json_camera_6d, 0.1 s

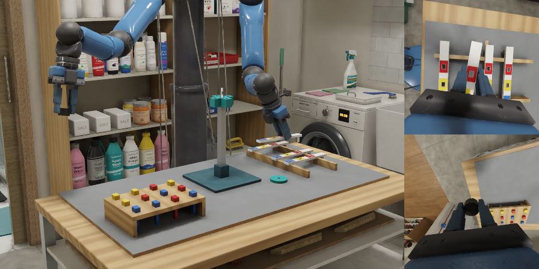R -404 -73 1570, -7 100 1, 83 6 55, 33. L 308 2 1995, 40 83 39, 47 18 -86, 23. Base. Camera 612, 0 -97 -26
{"right": {"position": [-0.404, -0.073, 1.570], "rotation": [-0.552, -0.045, 0.833, 0.831, 0.055, 0.554], "gripper": 0.033}, "left": {"position": [0.308, 0.002, 1.995], "rotation": [0.786, -0.529, 0.320, 0.473, 0.183, -0.862], "gripper": 0.023}, "base": [0.000, 0.000, 0.000]}

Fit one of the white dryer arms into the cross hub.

{"right": {"position": [-0.404, -0.073, 1.569], "rotation": [-0.552, -0.045, 0.833, 0.831, 0.055, 0.554], "gripper": 0.021}, "left": {"position": [0.291, -0.020, 1.962], "rotation": [0.835, -0.519, 0.183, 0.278, 0.110, -0.954], "gripper": 0.013}, "base": [0.000, 0.000, 0.000]}
